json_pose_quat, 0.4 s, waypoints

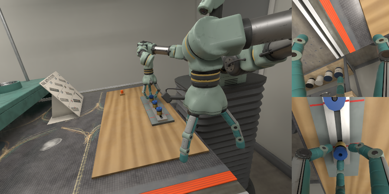R 353 -174 70, 0 0 -100, 82 -57 0, 40, tips 0 -28 146, 25 14 146, -24 14 146. L 345 463 175, 0 0 -100, 0 -100 0, 142, tips 0 82 147, 71 -41 147, -71 -41 147. Base. Camera 522 763 436, -13 -92 -36, -98 18 -12
{"right": {"position": [0.353, -0.174, 0.070], "rotation": [0.002, 0.887, 0.462, 0.000], "gripper": 0.040, "thumb": [0.000, -0.028, 0.146], "index": [0.025, 0.014, 0.146], "middle": [-0.024, 0.014, 0.146]}, "left": {"position": [0.345, 0.463, 0.175], "rotation": [0.001, -1.000, 0.000, 0.000], "gripper": 0.142, "thumb": [0.000, 0.082, 0.147], "index": [0.071, -0.041, 0.147], "middle": [-0.071, -0.041, 0.147]}, "base": [0.000, 0.000, 0.000]}

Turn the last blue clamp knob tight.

{"right": {"position": [0.352, -0.174, 0.070], "rotation": [0.001, 0.566, 0.824, 0.000], "gripper": 0.030, "thumb": [0.000, -0.021, 0.144], "index": [0.017, 0.009, 0.143], "middle": [-0.016, 0.009, 0.143]}}
